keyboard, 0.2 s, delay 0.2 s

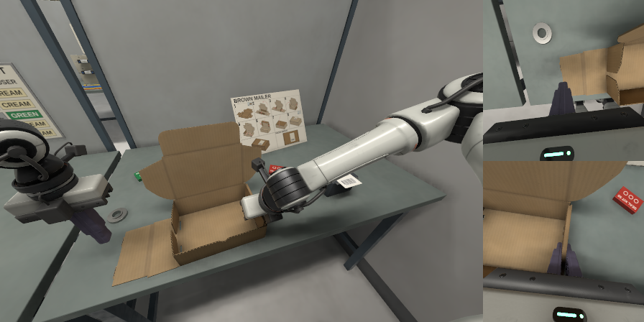R 45 438 320, -14 88 44, 95 0 31, 9. L -334 378 208, 1 100 0, 95 -1 32, 0. Base. Camera 1276, 0 59 81, 100 0 0

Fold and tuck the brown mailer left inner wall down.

R> x1 L> a1 f24
